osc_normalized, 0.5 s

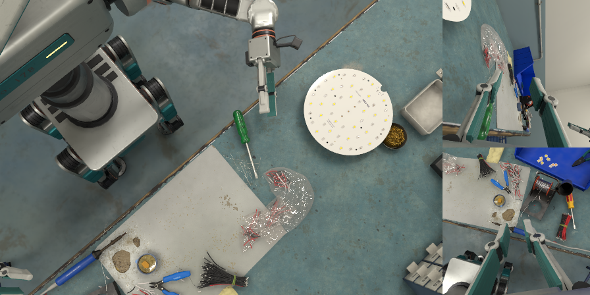R 456 -286 300, 49 22 -85, 41 -91 0, 25. L 494 373 100, 79 -62 -5, -24 -38 90, 50. Camera 600 119 1039, -11 10 -99, 66 76 0

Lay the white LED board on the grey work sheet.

[0.000, 0.000, 0.000, 0.000, 0.000, 0.000, 0.66, -0.141, 0.724, -0.015, -0.415, 0.218, 0.315, 0.30]
